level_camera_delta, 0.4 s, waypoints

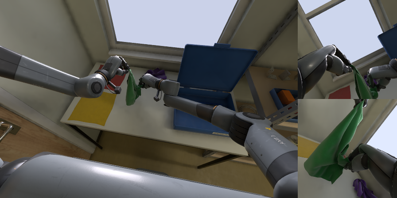R -46 608 505, -43 86 27, -63 -50 59, 0, tips 15 46 124, 24 52 126, 6 51 125, -13 47 121. L -109 426 461, 35 76 54, -14 62 -78, 0, tips 17 -38 125, 24 -52 125, 6 -52 125, -13 -48 121. Base. Head 10 56. Camera 1556, 0 83 56, 100 0 0

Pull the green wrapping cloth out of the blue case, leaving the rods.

R474512505502494499500t506527487i498482492m500491495r500500500 L500500500500500500500t504470487i498519492m500510495r500500500 B500500500
